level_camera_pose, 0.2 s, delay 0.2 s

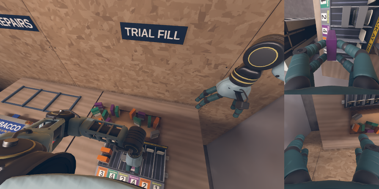R 288 343 238, 0 100 0, -95 0 30, 112, tips 19 -66 131, 19 66 131, -19 66 131, -19 -66 131. L -34 592 87, -4 99 -17, 21 17 96, 17, tips 19 16 130, 19 -17 130, -19 -16 130, -19 17 130. Base. Head 17 49. Camera 786, 0 75 66, 100 0 0
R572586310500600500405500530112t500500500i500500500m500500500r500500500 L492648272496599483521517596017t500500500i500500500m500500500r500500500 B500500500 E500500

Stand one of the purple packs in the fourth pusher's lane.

L492664272496599483521517596003t500494499i500510496m500511497r500490497
